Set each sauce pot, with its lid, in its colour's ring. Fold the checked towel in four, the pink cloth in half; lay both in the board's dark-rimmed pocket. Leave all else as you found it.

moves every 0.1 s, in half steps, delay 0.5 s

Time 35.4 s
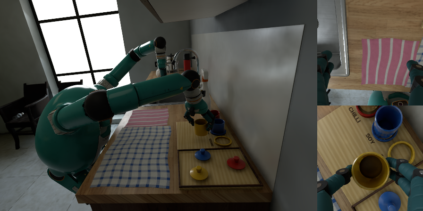C522 R535588412522593531582500443050t500466645i512533646m488534646e452540367 L501564513500600500491500400126t500575645i512426647m488426647e455523570

R546500488500534498500
R542506490500532498500t500512498m500490499
R536514491500528500500
R524528493500520500500i500491499
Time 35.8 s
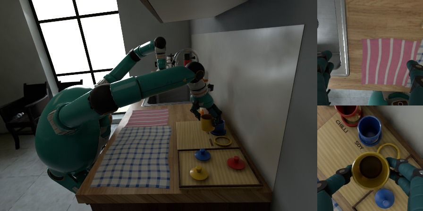C522 R542583410526593526570500429050t500466645i512533646m488534646e455537373 L501565513500600500491500400126t500575645i512426647m488426647e455523569

R512542496i500491498
R504544498498504498500
R502534498t500511498i500492499m500491499
R500518500500500500500
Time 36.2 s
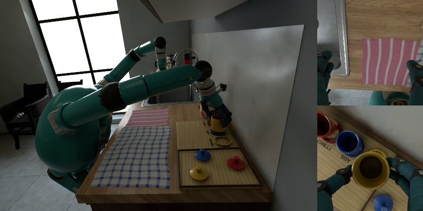C522 R552583407532593519550500413050t500466645i512533647m488534646e461539381 L501565513500600500491500400126t500575645i512426647m488426647e455523569

hold
Rt500510498
hold
R500500500
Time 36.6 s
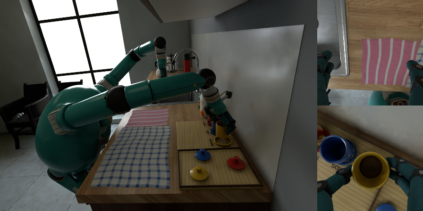C522 R556592406534593515541500409050t500466645i512533647m488534647e463543383 L501565513500600500491500400126t500575645i512426647m488426647e455523569

R500502500
R500504502i500493498
R500508502
R500512502e498498500
R500514502
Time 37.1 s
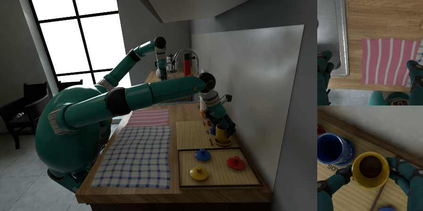C522 R556594406534593515541500409051t500466645i512533647m488534647e463544382 L501565513500600500491500400126t500575645i512426647m488426647e455523569

R500514502t500511498i500492499
R500514500i500491499m500490498
R500510500
hold
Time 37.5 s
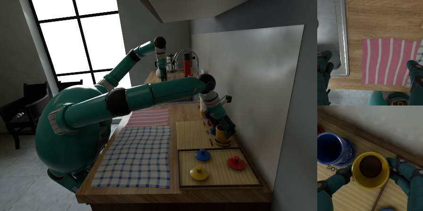C522 R556596406534593515541500409051t500466645i512533646m488534647e463544382 L501565513500600500491500400126t500575645i512426647m488426647e455523569

hold
hold
hold
hold
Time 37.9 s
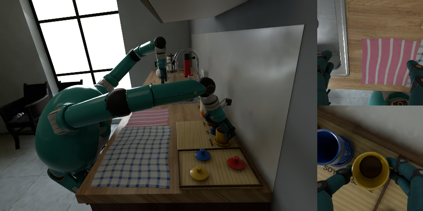C522 R556598406534593515541500409050t500466645i512533646m488534647e463545382 L501565513500600500491500400126t500575645i512426647m488426647e455523569

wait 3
R500500502t500505499i500496499m500496499
Rt500501500i500499500m500499500
Rt500498500i500501500m500501500
Rt500497500i500502500m500502500
Rt500496500i500504500m500503500
Rt500493500i500507500m500507500
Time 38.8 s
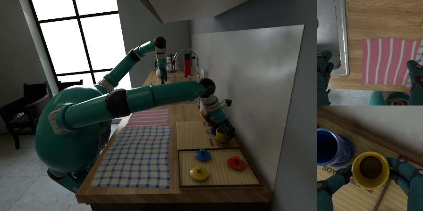C522 R556599406534593515541500409051t500466645i512533647m488535647e463545382 L501565513500600500491500400126t500575645i512426647m488426647e455523569

Rm500507500
Rm500503500
hold
hold
R500494500t500497500i500502500m500501500
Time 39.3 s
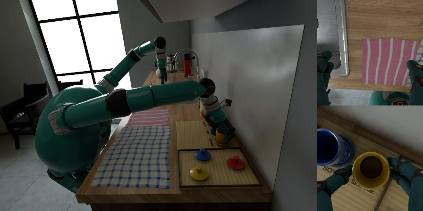C522 R556599407534593515541500409057t500463645i512536647m488538647e463545382 L501565513500600500491500400126t500575645i512426647m488426647e455523570

R500482500
R498466496t500498500
R498454488500502500500
R499456468500508502500t500509500i500491500m500492500
R498468444500514502500t500512500i500488500m500488500
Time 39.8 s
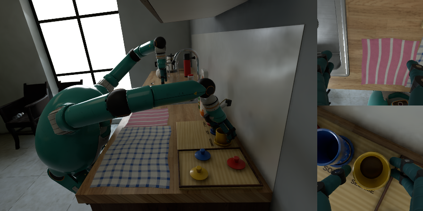C522 R556599407534593515541500409068t500457645i512542647m488543647e463545382 L501565513500600500491500400126t500575645i512426647m488426647e455523570

R497484422500518502500t500512500i500488500m500488500
R496496404498518504500t500508500e493504484
R496506400498514504500t500505499i500496499e496508488
R498512404500510502500t500503500i500497500m500497500
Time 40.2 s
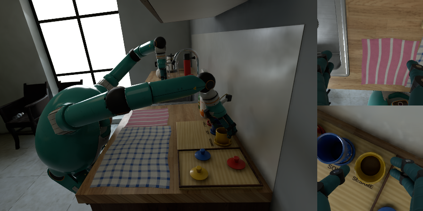C522 R556592405534593515540500409071t500455645i512543647m488543647e463543382 L501565513500600500491500400126t500575645i512426647m488426647e455523570

R497514420t500503499m500497499
R498512444498502500500t500509498i500493499m500493498
R499506468t500501500i500499500m500499500
Rt500505499i500495499m500495499
